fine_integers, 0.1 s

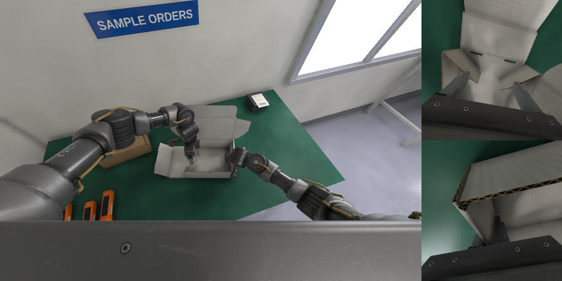R 515 -122 38, 42 0 -91, 0 100 0, 17. L 520 96 90, 0 0 -100, 100 0 0, 94. Base. Head 0 57. Camera 118 0 841, 54 0 -84, 0 -100 0
51526,-12215,3798,39,27028,49,1680,52003,9639,8952,22205,22201,20,9423,0,0,0,2,10006

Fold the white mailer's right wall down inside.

51613,-12354,3793,46,27039,-23,1632,51878,9609,8248,22283,22171,-71,9433,-2,0,-4,13,10007
